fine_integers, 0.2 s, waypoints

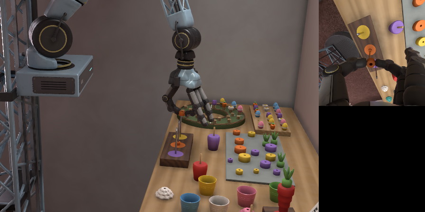R 533 7 149, 0 0 -100, 86 -51 0, 19, tips 0 -25 157, 30 98 175, 0 17 160, -30 102 174. Base. Camera 416 -1494 636, 2 96 -29, 100 -1 3
53293,656,14902,-27287,-15506,-69,1870,0,-2454,15747,3034,9846,17535,0,1747,15985,-3034,10178,17409,0,0,0

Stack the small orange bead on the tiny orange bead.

52203,225,14781,-27419,-15343,33,391,0,-2100,15618,3034,9837,17542,0,977,15658,-3034,10842,16946,-3,0,0
